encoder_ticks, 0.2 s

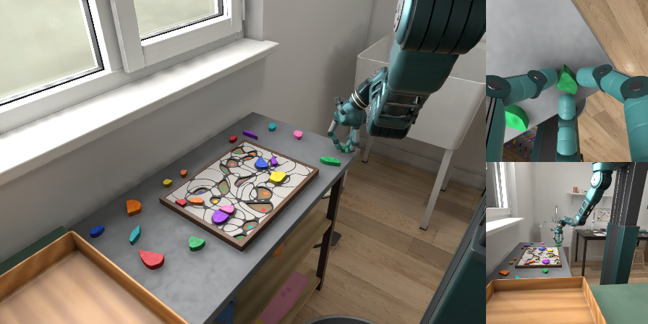R joints 69 31 62 40 -93 91, 315 -413 802, 0 0 -100, -93 -38 0, 23, tips 0 -20 152, 17 10 152, -17 10 152. Torso joints 692. Base. Camera -17 576 1447, 49 -65 -58, -80 -60 -1
2831,2405,2751,2502,989,3087,23,0,-20,152,17,10,152,-17,10,152,692,0,0,2048

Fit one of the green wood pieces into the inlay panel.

2831,2406,2740,2502,996,3081,20,0,-18,152,15,9,152,-16,9,152,692,0,0,2048
